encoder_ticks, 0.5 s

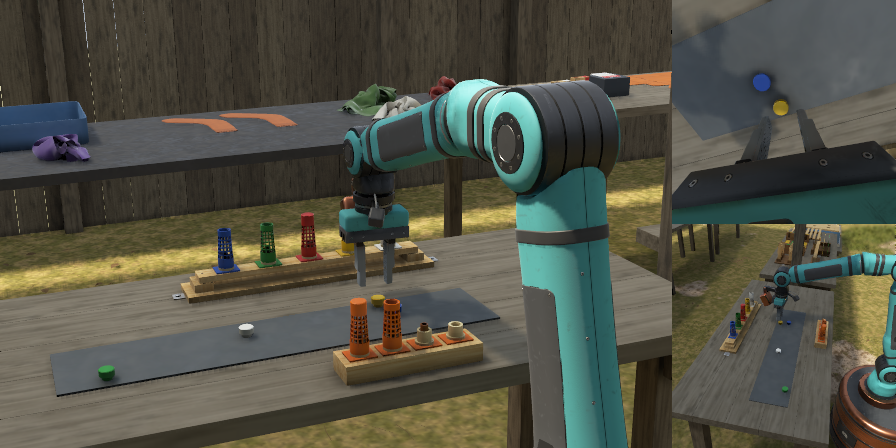R joints -6 7 101 0 72 6, 709 72 56, 0 0 -100, 0 100 0, 36. Camera -786 497 634, 93 -22 -30, -24 -97 -3
1977,2123,3197,2051,2871,2116,36

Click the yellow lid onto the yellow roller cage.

1979,2121,3217,2050,2853,2115,36
